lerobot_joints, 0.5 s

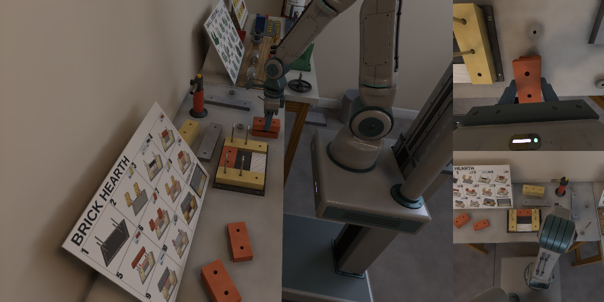R joints 9 13 -11 141 6 27 -30, 352 -106 58, 0 0 -100, 7 -100 0, 48. Torso joints 513. Base. Camera 397 753 683, 8 -73 -68, -98 -17 6
{"j1.pos": 9.4, "j2.pos": 12.6, "j3.pos": -11.5, "j4.pos": 140.6, "j5.pos": 5.6, "j6.pos": 27.2, "j7.pos": -29.7, "grip.pos": 44, "t1.pos": 513.3, "forward.pos": 0.0, "left.pos": 0.0, "turn_left.pos": 0.0}

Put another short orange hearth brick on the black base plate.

{"j1.pos": 7.4, "j2.pos": 3.9, "j3.pos": -7.6, "j4.pos": 141.3, "j5.pos": 1.0, "j6.pos": 34.9, "j7.pos": -42.2, "grip.pos": 35, "t1.pos": 513.4, "forward.pos": 0.0, "left.pos": 0.0, "turn_left.pos": 0.0}
